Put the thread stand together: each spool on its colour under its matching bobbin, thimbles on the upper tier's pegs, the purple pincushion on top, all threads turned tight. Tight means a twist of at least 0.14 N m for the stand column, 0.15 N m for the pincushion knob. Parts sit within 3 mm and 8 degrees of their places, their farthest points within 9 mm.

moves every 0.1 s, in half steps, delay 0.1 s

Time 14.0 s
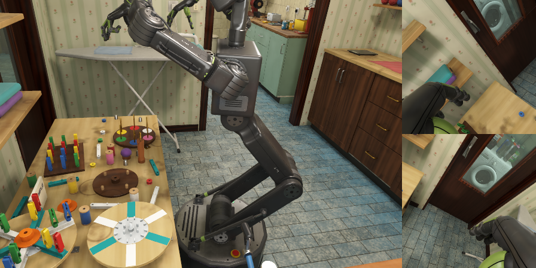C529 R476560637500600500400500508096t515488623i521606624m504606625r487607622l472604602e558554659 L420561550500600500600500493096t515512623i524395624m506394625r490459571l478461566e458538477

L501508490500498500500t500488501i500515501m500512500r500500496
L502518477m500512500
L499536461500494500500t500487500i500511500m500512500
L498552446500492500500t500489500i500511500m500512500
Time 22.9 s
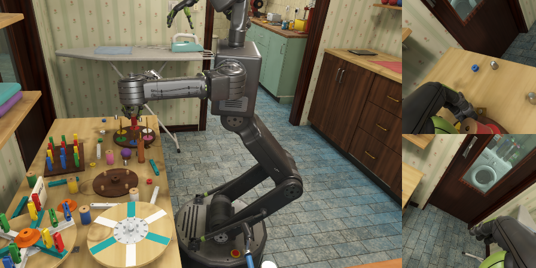C529 R476560637500600500400500508096t515488623i521606624m504606625r487607622l472604602e558554659 L429648545500600501597501476022t515471624i523434625m506434626r490457556l478458551e449585463

L501512498t500498500i500501500m500501500
L501504498t500501500i500499500m500499500
Lt500503500i500496500m500497500
Lt500505500i500494500m500495500
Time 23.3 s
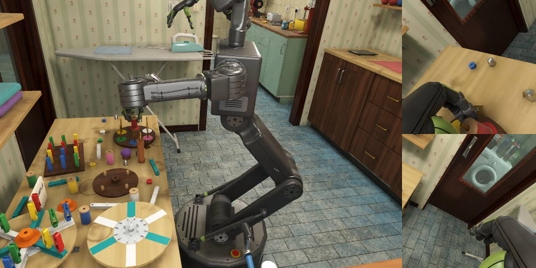C529 R476560637500600500400500508096t515488623i521606624m504606625r487607622l472604602e558554659 L429650545499600501597501476024t514472624i524434625m506433626r490457556l478458551e449586463

Lt500510500i500491500m500490500r500502504l500502504
Lt500508500i500494500m500493500l500501503
Lr500502507l501502506
Lr500500504l500500503
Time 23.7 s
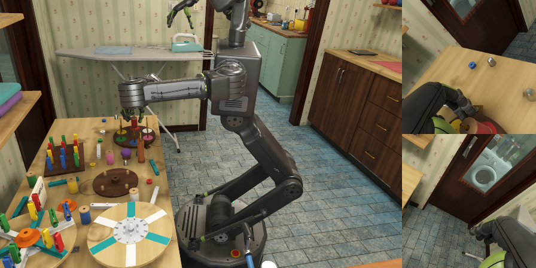C529 R476560637500600500400500508096t515488623i521606624m504606625r487607622l472604602e558554659 L429650545499600501597501476041t514481624i524425625m506424626r490459559l478459554e449586463

L501494498t501500500r500500503l500500503
L501482496r500500502l500500502
L501466492r500500502
L498448476r500500502
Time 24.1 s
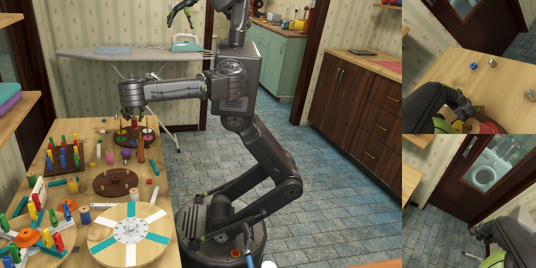C529 R476560637500600500400500508096t515488623i521606624m504606625r487607622l472604602e558554659 L429646544499600501597501476042t515481624i524425625m506424626r490459564l478460558e449584462

L494438456r500500502l501500501e508456458
L491452429501498498500
L487474409501496498500r500501501
L484494399498496499500l500501501
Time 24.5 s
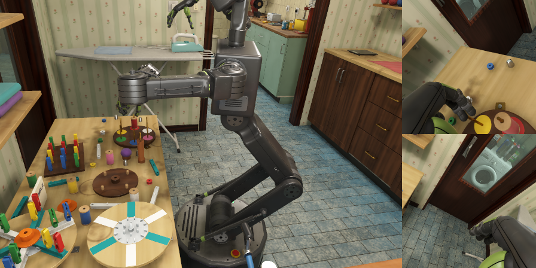C529 R476560637500600500400500508096t515488623i521606624m504606625r487607622l472604602e557554659 L427636530500600501597500477042t515481624i524425625m506424626r490459566l479460559e453578447

L485502397e544496411
L485508397500498500500e552496417
L484508399500496500500e556498418
L484508399500496500500e560504426
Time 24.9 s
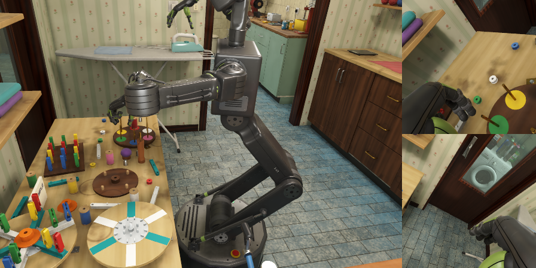C529 R476560637500600500400500508096t515488623i521606624m504606625r487607622l472604602e557555659 L423638507500600501598500479042t515481624i524425625m506424626r490460566l478461560e464577428

L484506399500496500500e566502432
L486508406e563500441
L488508420498496499500
L491510435
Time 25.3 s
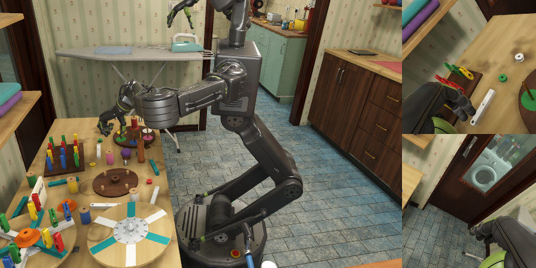C529 R476560637500600500400500508096t515488623i521606624m504606625r487607622l472604602e557555659 L421640489500600501598500482042t515481624i524425625m506424626r490460566l478461560e475577417

L491512446
L493518459
L497520473
L498512487
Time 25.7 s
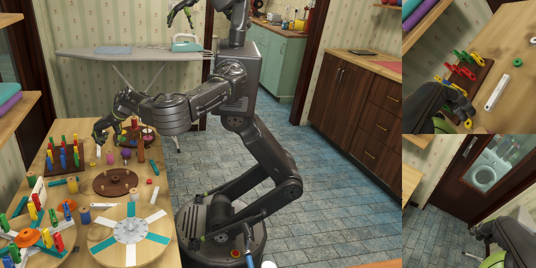C529 R476559637500600501400500508096t515488623i521606624m504606625r487607622l472604602e558554659 L419643478500600500598500483042t515481624i524425625m506424626r490460566l478461560e483579411

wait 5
L500498500
hold
hold
L498514499
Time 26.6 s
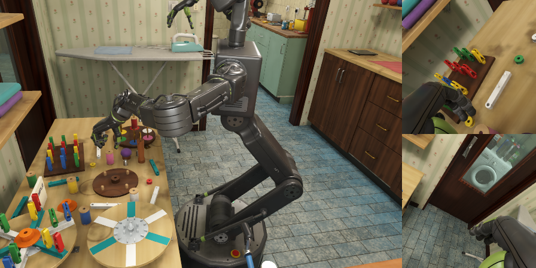C529 R476559637500600501400500508096t515488623i521606624m504606625r487607622l472604602e557554659 L419644478500600500598500483042t515481624i524425625m506424626r490460566l478461560e484579410

L496528499
L498534499
L498534499t500495500i500505500m500506500
L501528498t500489500i500511500m500512500
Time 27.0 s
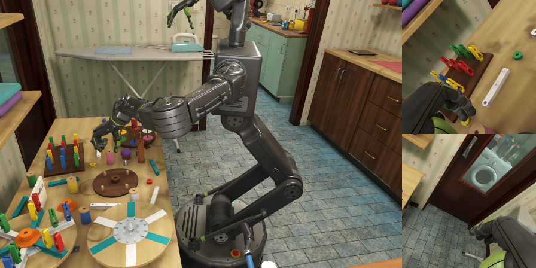C529 R476559637500600501400500508096t515488623i521606624m504606625r487607622l472604602e558554659 L418650478500600500598500482042t515481624i524425625m506424626r490460566l478461560e482582411

L501518498t500492500i500509500m500509500
L500508500i500502500m500502499r500500499l500500499
Lt500502500i500503500m500503500r500499500l501500500
Lt500498499i500502499m500503499
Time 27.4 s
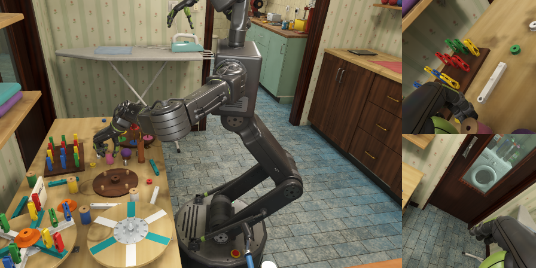C529 R476559637500600501400500508096t515488623i521606624m504606625r487607622l472604602e557554659 L418654477500600500598500483025t515473624i524433625m506433625r490460566l478461559e482583412

Lt500494499i499505499m500505499r500500498l500500498
Lt501489498i499505499m500505498r500500497l500500497
Ll501500497
Lt501490498i499506499m500505499r500500497l501499497
